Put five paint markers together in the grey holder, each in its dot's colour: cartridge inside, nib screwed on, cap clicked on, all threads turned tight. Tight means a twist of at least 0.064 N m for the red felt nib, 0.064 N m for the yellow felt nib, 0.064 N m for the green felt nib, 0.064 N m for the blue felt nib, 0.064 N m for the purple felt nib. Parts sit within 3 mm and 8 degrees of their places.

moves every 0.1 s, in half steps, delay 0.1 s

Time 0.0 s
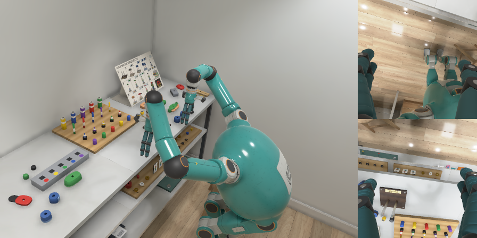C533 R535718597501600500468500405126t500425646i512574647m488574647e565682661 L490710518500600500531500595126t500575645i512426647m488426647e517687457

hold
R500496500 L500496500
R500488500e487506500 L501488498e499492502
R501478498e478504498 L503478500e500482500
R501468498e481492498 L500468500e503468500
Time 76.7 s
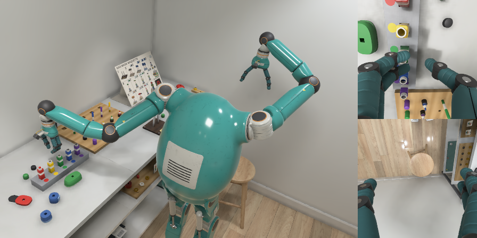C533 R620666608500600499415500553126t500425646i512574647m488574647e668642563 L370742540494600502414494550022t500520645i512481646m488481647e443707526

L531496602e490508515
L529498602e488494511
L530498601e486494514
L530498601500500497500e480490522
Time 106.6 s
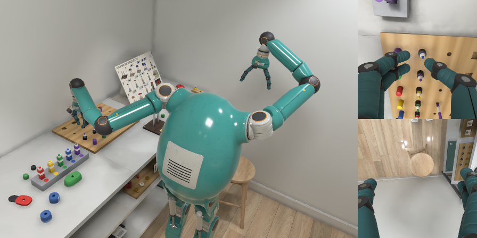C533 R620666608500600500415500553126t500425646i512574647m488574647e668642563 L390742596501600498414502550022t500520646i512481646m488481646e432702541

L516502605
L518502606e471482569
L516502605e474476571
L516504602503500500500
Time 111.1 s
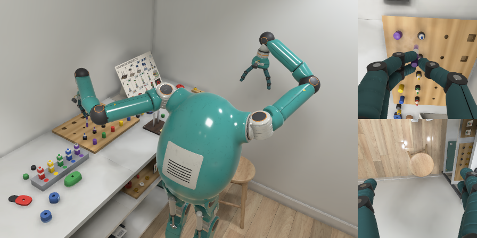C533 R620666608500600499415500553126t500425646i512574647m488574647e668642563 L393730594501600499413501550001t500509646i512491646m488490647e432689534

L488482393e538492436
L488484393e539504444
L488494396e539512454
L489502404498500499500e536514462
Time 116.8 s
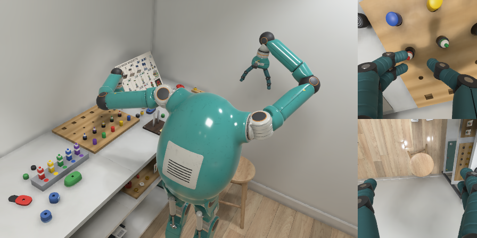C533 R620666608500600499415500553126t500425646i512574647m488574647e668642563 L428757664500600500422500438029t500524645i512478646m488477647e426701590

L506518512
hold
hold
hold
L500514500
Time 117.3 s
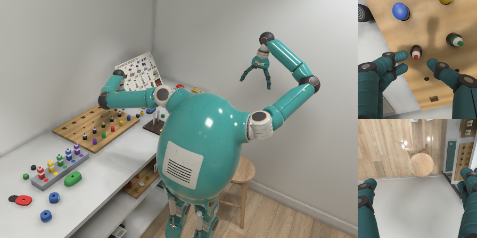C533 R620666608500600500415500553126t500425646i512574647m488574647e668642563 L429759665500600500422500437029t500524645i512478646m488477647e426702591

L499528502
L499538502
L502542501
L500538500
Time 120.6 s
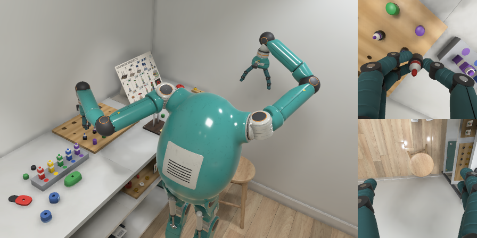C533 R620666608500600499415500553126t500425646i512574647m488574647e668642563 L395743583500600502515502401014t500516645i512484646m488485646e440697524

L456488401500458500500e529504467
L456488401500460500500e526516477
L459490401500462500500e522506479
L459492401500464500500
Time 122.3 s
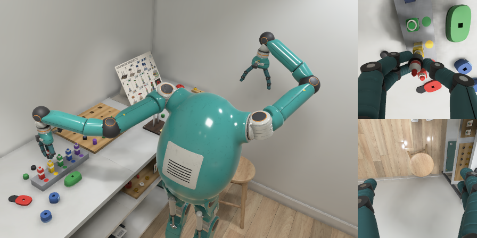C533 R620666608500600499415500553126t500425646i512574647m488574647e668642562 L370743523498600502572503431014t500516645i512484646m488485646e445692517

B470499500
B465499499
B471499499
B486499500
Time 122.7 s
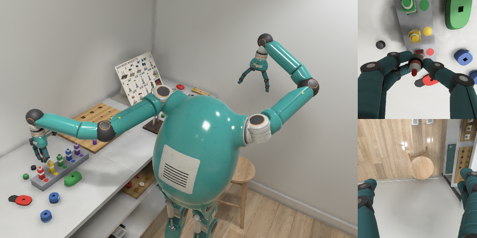C533 R613665596500600500415500553126t500425646i512574647m488574647e661642550 L363744511498600503572503431014t500516645i512484646m488485646e438692505

hold
hold
hold
hold
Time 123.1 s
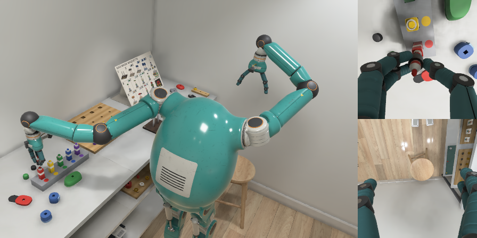C533 R614666596500600499415500553126t500425646i512574647m488574647e661642550 L363743511498600502572503431014t500516645i512484646m488485646e438692505

hold
hold
hold
hold
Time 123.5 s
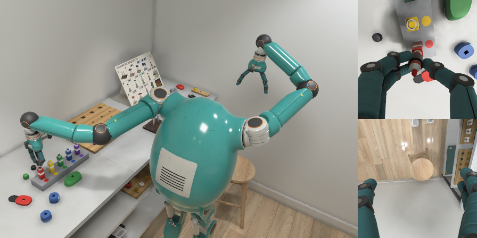C533 R613666595500600500415500553126t500425646i512574647m488574647e661642550 L363743510498600502572503431014t500516645i512484646m488485646e438692505

hold
L498514496504500501500
L498524493506500502500
L499518494
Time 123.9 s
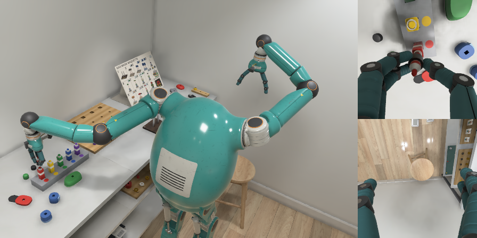C533 R613666595500600500415500553126t500425646i512574647m488574647e661642550 L363745510497600504572505431014t500516645i512484646m488485646e438694505

hold
Lt500489496m500511496
hold
hold
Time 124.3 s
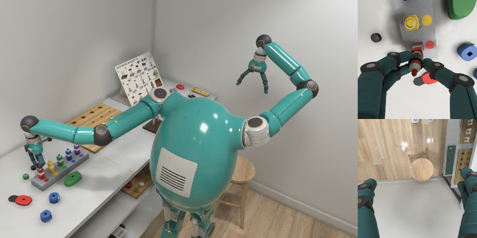C533 R613666595500600500415500553126t500425646i512574647m488574647e661642550 L363746509497600505572506431014t500516645i512485646m488485646e439694505

L500502500
L499504502501500498500
L499508502
L500510500
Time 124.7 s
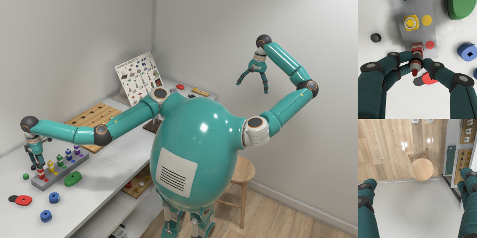C533 R613666595500600500415500553126t500425646i512574647m488574647e661642550 L362747510497600506572506431014t500516645i512485646m488485646e438694506

L500510500
L500510500
L500508500
L500506500500508500500
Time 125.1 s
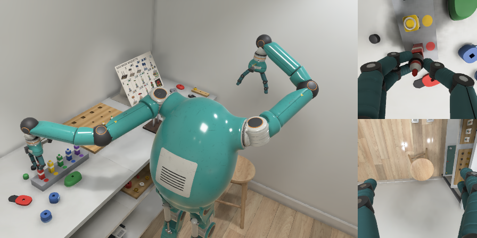C533 R613666595500600500415500553126t500425646i512574647m488574647e661642550 L362749510498600506572506431014t500516645i512485646m488485646e438695506

L500504500500550500500
L498504499500594500500
L496504499502614501500e484490513
L496504499502618501500
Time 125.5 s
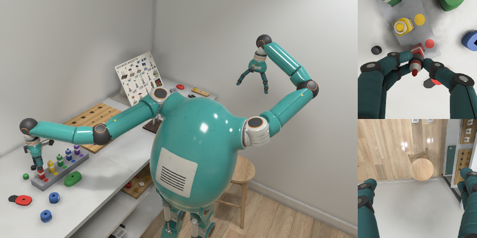C533 R613666595500600500415500553126t500425646i512574647m488574647e661642550 L362749509500600506533505406014t500516645i512485646m488485646e436693507

L497504500502618501500
L497504500499620502500e486492514
L496504502499620502500
L496504502502618501500
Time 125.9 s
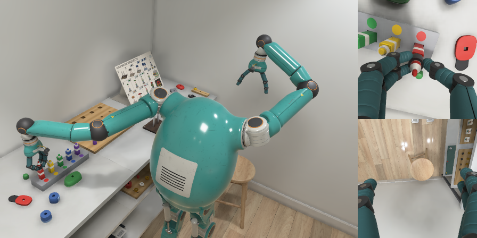C533 R613666595500600499415500553126t500425646i512574647m488574647e661642550 L362750509504600503447505415014t500516645i512485646m488485646e433690510

L498504503502618501500e492496507
L498504503500618500500
L499504504500620500500e501504498
L499504504502620501500
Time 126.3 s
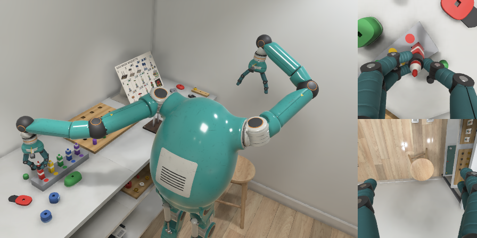C533 R613666595500600499415500553126t500425646i512574647m488574647e661642550 L361750510506600498401506488014t500516645i512485646m488485646e432689511

L500504503502618501500e510508490
L500502503500618503500
L502504504502618501500e513510487
L503504502502620501500e513514487
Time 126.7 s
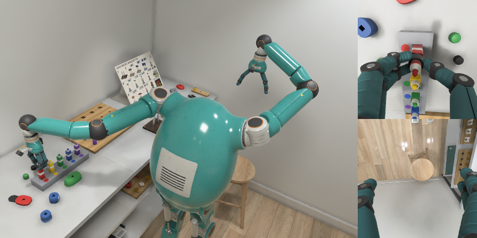C533 R613666595500600499415500553126t500425646i512574647m488574647e661642550 L361750510502600495429505570014t500516645i512485646m488485646e434691508

L502502501502618501500e515528491
L502502501502618501500e515532494
L503504500500618500500e516524492
L504504498499618502500e515516491
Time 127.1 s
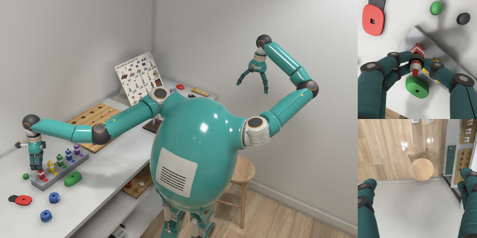C533 R613666595500600500415500553126t500425646i512574647m488574647e661642550 L362750511498600495511505599014t500516645i512485646m488485646e438696507

L503502500502618501500
L501502498502610501500e509498489
L502504497500568500500
L500502500500524500500
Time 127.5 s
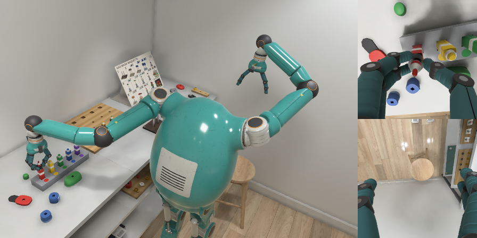C533 R613666595500600500415500553126t500425646i512574647m488574647e661642550 L362750511494600498580506560014t500516645i512485646m488485646e440696504

hold
hold
Lt500491497i500507498m500508497
L500500500t500497499i500502499m500503499e500508503
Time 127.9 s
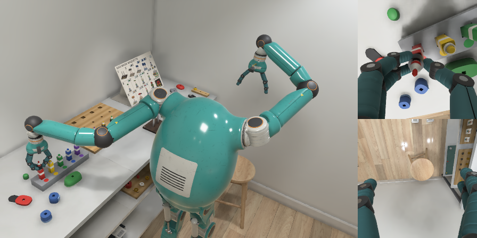C533 R613666595500600499415500553126t500425646i512574647m488574647e661642550 L362750511494600498583506556014t500516645i512485646m488485646e440696504

Lt500501500i500499500m500499500e500510503
L498500499501492498500t500502500i500498500m500498500
L498496499502450494500t500503500i500497500m500497500e486506517
L497492500503406490500t500503500i500496500m500496500
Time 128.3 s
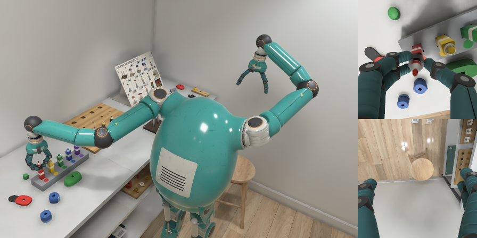C533 R613666595500600500415500553126t500425646i512574647m488574647e661642550 L362749510496600499572503569019t500519645i512483646m488483646e438697506

L496492502503386492500i500497500m500497500e483504522
L497496500502384497500t500502500e490510513
L498498499500382497500m500498500
L498498499498382499500t500501500i500499500e495510509
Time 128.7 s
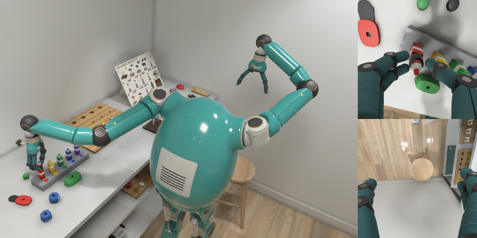C533 R613666595500600500415500553126t500425646i512574647m488574647e661642550 L362748510500600500493500600024t500521645i512480646m488480646e436698510

L497498500498382499500t500501500
L498500499498382499500e497514510
L498500499498382499500
L498502499498382499500
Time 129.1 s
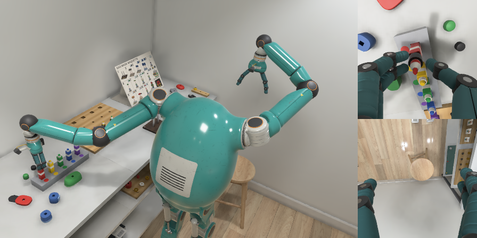C533 R613666595500600500415500553126t500425646i512574647m488574647e661642550 L361748510500600500418500557026t500522645i512479646m488479646e435701512

L500500497498384499500
L501500498498384499500e498514509
L501500498498382499500
L498500499498382499500e497516513
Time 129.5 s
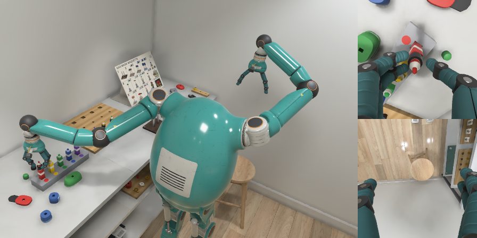C533 R613666595500600500415500553126t500425646i512574647m488574647e661642550 L362748510500600500404500472026t500522645i512479646m488479646e435704513

L500500497500382500500
L501502498501382498500
L501500498500384497500e496514518
L502500501498384499500
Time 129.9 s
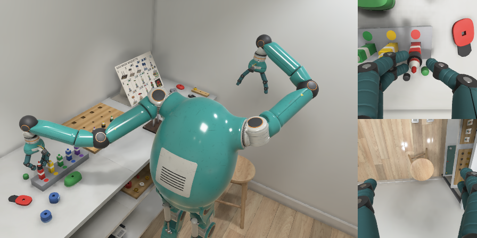C533 R613666595500600499415500553126t500425646i512574647m488574647e661642550 L362748509500600500462500408026t500522645i512479646m488479646e434707516

L502502501498384499500
L503504500500386497500
L503504500500388497500e501506506
L502504501498392499500e504502498
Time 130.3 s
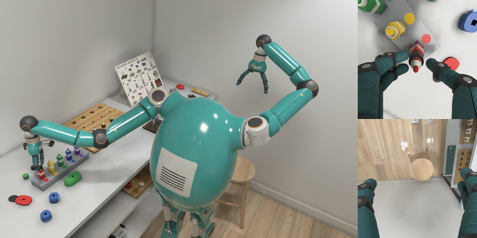C533 R613666595500600500415500553126t500425646i512574647m488574647e661642550 L362749510500600500546500411026t500522645i512479646m488479646e434709518

L502504501498426499500
hold
R500500500
L500500500500500500500
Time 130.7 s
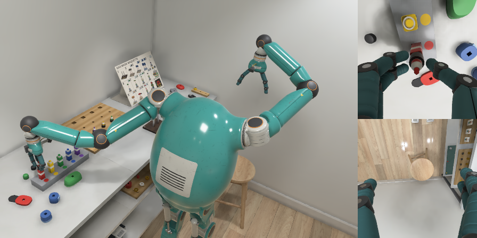C533 R613666595500600500415500553126t500425646i512574647m488574647e661642550 L362749510500600500572500431026t500522645i512479646m488479646e434709518

hold
Lt500498500i500501500m500502500
Lt500495500i500504500m500504500e503496492
L500502500m500504500
Lt500495500i500504500m500504500
L498500499502502501500t500495500i500504500m500504500
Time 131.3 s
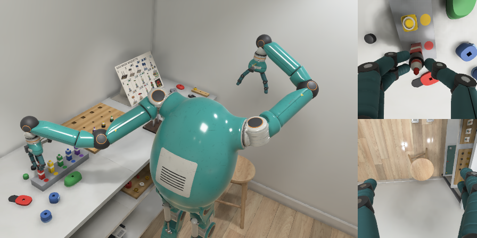C533 R613666595500600500415500553126t500425646i512574647m488574647e661642550 L362750510500600500572500431019t500518645i512482646m488482646e434709517

L498500499502540501500t500501500i500499500m500504500e504486485
L498500499500588500500t500499500i500501500m500501500
L498500499500612500500t500493498i500504499m500503499
L497500500502616501500t500487495i500509497m500505497e504484488
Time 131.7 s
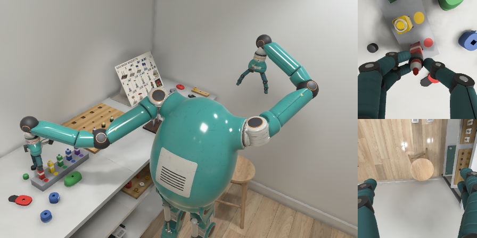C533 R613666595500600499415500553126t500425646i512574647m488574647e661642550 L362750509500600500536500407018t500518646i512482647m488485647e435705514

L497500500502618501500t500486494i500511496m500509496
L499500502502618501500t500488495e505488491
L500500500500616503500t500488495i500512496m500509497
L499500502502614501500e501494496
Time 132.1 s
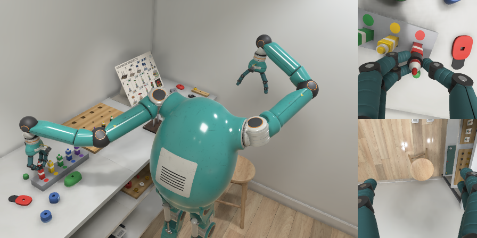C533 R613666595500600500415500553126t500425646i512574647m488574647e661642550 L362750510500600500451500413013t500515645i512482646m488486645e435702512

L499500502502614501500
L498500503502616501500e501490496
L500498500500616503500
L500500503502618501500
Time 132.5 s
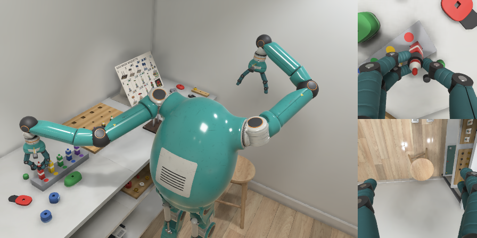C533 R613666595500600499415500553126t500425646i512574647m488574647e661642550 L361750510500600500402500482013t500515645i512483646m488486646e435700511

L500500500502618501500e501488496
L499500502502618501500
L500500503502618501500
L502500501500618503500e502494491
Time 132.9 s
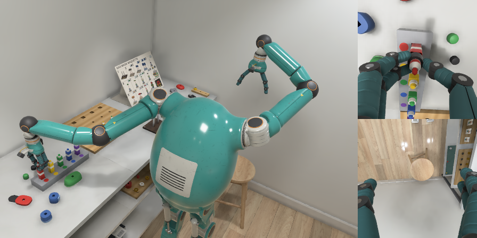C533 R613666595500600499415500553126t500425646i512574647m488574647e661642550 L361750510500600500425500566013t500515645i512483646m488486646e435696509

L503500500500618503500
L502500501502618501500
L502500501502618501500e501490496
L502500501502618501500
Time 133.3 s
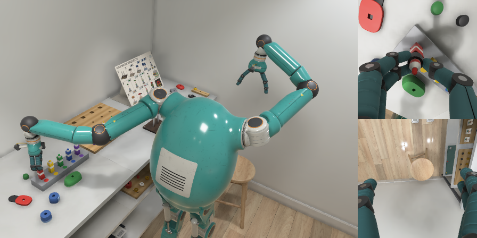C533 R613666595500600500415500553126t500425646i512574647m488574647e661642550 L362750510500600500504500600013t500515645i512483646m488486646e436695508

L503500500502618501500e501494496
L501500498502616501500
L501500498500582500500
L500500500500534500500
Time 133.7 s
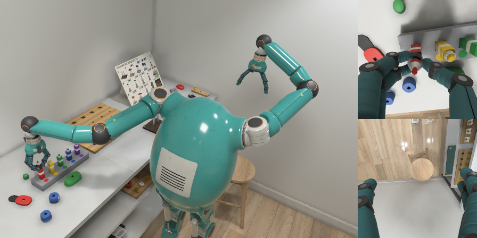C533 R613666595500600500415500553126t500425646i512574647m488574647e661642550 L362750510500600500578500563013t500515645i512483646m488486646e437693507

Lt500491497i500510497m500505499
L500500500500500500500t500492497i500509497m500504499
Lt500493497i500508497
Lt500496499i500504499m500502500
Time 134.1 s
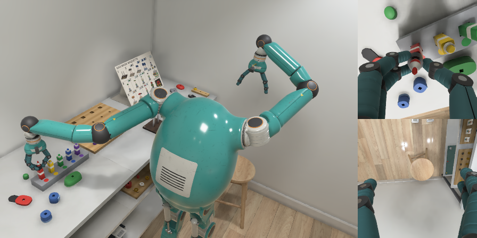C533 R613666595500600500415500553126t500425646i512574647m488574647e661642550 L362750510500600500583500556014t500515645i512483646m488486646e437693507

L500498500t500500499i500499500m500500499
Lt500501500i500498500m500498500
Lt500502500i500497500m500497500
L500498500500464500500t500504500i500496500m500496500
L499496502500416500500e499510504
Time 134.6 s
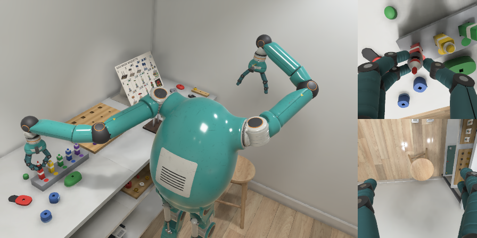C533 R613666595500600500415500553126t500425646i512574647m488574647e661642550 L362750510500600500576500565020t500518645i512479647m488483646e437692507

L497494500498390499500t500504500i500499500
L499496502500384497500i500501500m500498500
L497496500500382500500t500502500i500501500m500498501e498510503
L498498499498382499500
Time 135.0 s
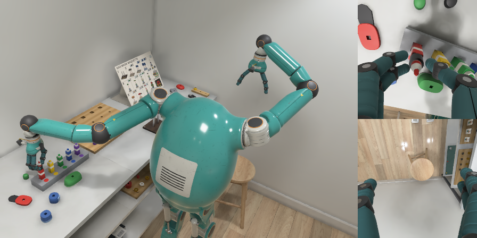C533 R613666595500600500415500553126t500425646i512574647m488574647e661642550 L362748511500600500500500600025t500522645i512478647m488480646e436694508

L498500499498382499500e498514506
L497500500498382499500m500499500
L500502500498382499500
L500500497498382499500e499514507
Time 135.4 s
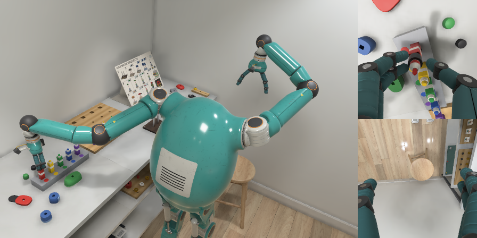C533 R613666595500600500415500553126t500425646i512574647m488574647e661642550 L361749510500600500422500563027t500522645i512478647m488479647e436696509

L500500497500382500500
L498500499498382499500
L500500497498382499500e497514510
L501500498500384500500
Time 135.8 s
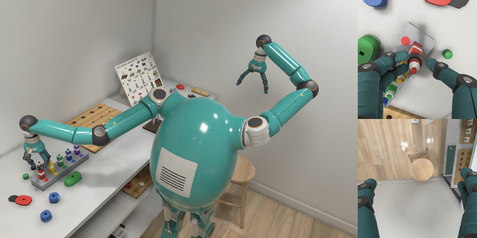C533 R613666595500600500415500553126t500425646i512574647m488574647e661642550 L361748510500600500402500478027t500522645i512478647m488478647e435700511

L501502498501382498500
L501500498500382497500e497516510
L501500498498382499500
L503502500498382499500
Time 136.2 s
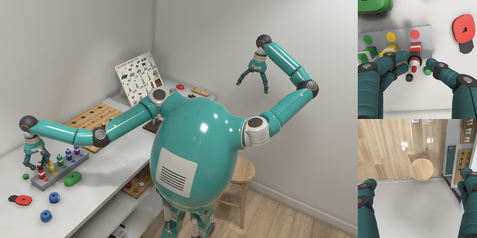C533 R613666595500600500415500553126t500425646i512574647m488574647e661642550 L362749510500600500456500410027t500522645i512478647m488478647e435703512

L503502500498384499500e497516513
L502502501500384497500
L502504501500382497500e496520518
L503506500498384499500
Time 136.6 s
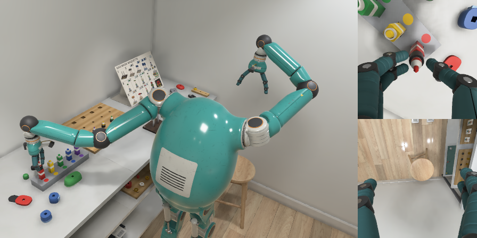C533 R613666595500600500415500553126t500425646i512574647m488574647e661642550 L362749510500600500543500409027t500522645i512478647m488478647e435707515

L500504500498418499500
L500500500500466500500
hold
L500500500500500500500
